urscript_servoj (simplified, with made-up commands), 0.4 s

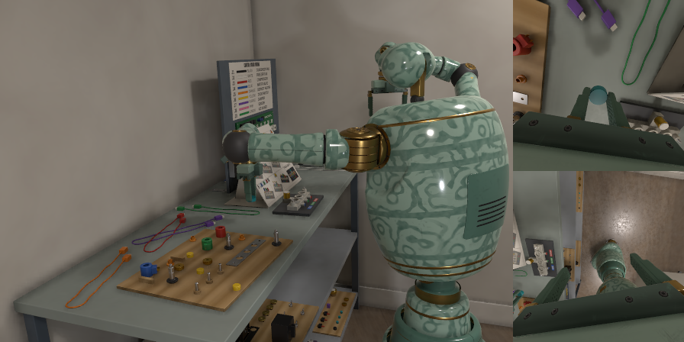R joints 140 50 -96 107 -107 134 -134, 408 -236 332, 0 0 -100, -57 -82 0, 110. L joints 105 52 -98 93 125 -103 110, 533 304 93, 1 0 -100, 60 -80 1, 31. Torso joints 286. Base. Camera -752 1056 537, 83 -51 -23, -53 -85 -6
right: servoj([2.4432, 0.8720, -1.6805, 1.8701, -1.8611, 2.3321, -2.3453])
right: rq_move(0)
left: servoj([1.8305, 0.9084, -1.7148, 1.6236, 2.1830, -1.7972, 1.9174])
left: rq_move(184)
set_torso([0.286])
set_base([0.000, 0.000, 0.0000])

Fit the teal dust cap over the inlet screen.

left: servoj([1.8416, 0.6500, -1.7164, 1.4945, 2.2127, -1.7878, 2.0391])
left: rq_move(255)
